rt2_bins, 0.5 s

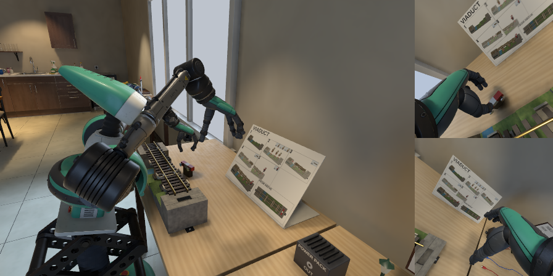R 400 -282 356, 0 0 -100, 100 0 0, 96, tips 15 -12 123, 21 106 124, 4 106 125, -13 107 122, -28 104 102. L 431 88 164, 0 1 -100, -100 6 0, 41, tips 15 -19 125, 24 -75 125, 6 -75 125, -10 -40 66, -22 -39 60. Base. Camera 77 -865 594, 41 84 -35, 90 -43 2

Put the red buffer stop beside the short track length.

0 128 128 128 128 128 128 0 128 128 128 128 128 128 128 128 128 128 128 128 128 128 128 139 149 86 128 126 183 145 128 128 128 128 128 128 128 128 128 128 128 128 128 128 128 128 128 128
